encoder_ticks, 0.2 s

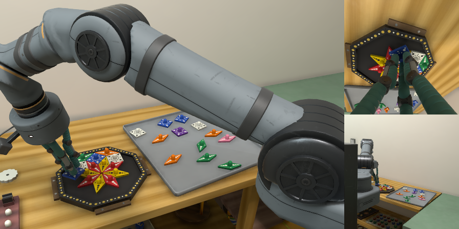R joints -35 -7 64 53 -41 79 56, 608 343 58, 16 -26 -95, 50 85 -15, 11. Torso joints 762. Base. Camera -10 365 535, 79 -37 -49, -41 -91 3
1655,1969,2774,2654,1578,2952,2687,11,762,0,0,2048

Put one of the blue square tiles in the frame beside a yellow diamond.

1657,1965,2771,2666,1579,2939,2694,8,762,0,0,2048
